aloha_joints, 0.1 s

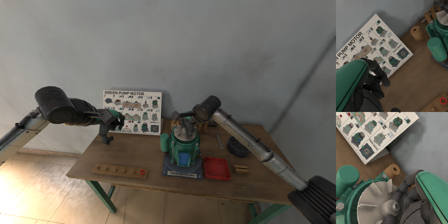R joints 50 24 -49 100 34 -81 30, 528 -26 238, -1 0 -100, 92 39 -1, 11, tips 17 29 107, 18 64 108, 6 45 63, -10 43 56, -22 42 51. L joints 17 58 -5 138 52 -90 35, 400 232 318, 1 -1 -100, -99 15 -1, 23, tips 16 -20 107, 17 -73 108, 6 -43 74, -10 -40 66, -21 -39 59. Torso joints 335. Base. Camera 107 10 649, 81 9 -58, 11 -99 0
[0.302, 1.010, -0.092, 2.413, 0.914, -1.571, 0.617, 0.24, 0.016, -0.020, 0.107, 0.017, -0.073, 0.108, 0.006, -0.043, 0.074, -0.010, -0.040, 0.066, -0.021, -0.039, 0.059, 0.877, 0.412, -0.860, 1.742, 0.601, -1.411, 0.516, 0.11, 0.017, 0.029, 0.107, 0.018, 0.064, 0.108, 0.006, 0.045, 0.063, -0.010, 0.043, 0.056, -0.022, 0.042, 0.051, 0.335, 0.000, 0.000, 0.000]

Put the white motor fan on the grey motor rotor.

[0.302, 1.010, -0.092, 2.412, 0.914, -1.571, 0.616, 0.24, 0.016, -0.020, 0.107, 0.017, -0.073, 0.108, 0.006, -0.043, 0.074, -0.010, -0.040, 0.066, -0.021, -0.039, 0.059, 0.877, 0.412, -0.860, 1.741, 0.601, -1.411, 0.516, 0.00, 0.017, 0.036, 0.104, 0.019, 0.055, 0.104, 0.006, 0.045, 0.063, -0.011, 0.042, 0.057, -0.022, 0.042, 0.051, 0.335, 0.000, 0.000, 0.000]
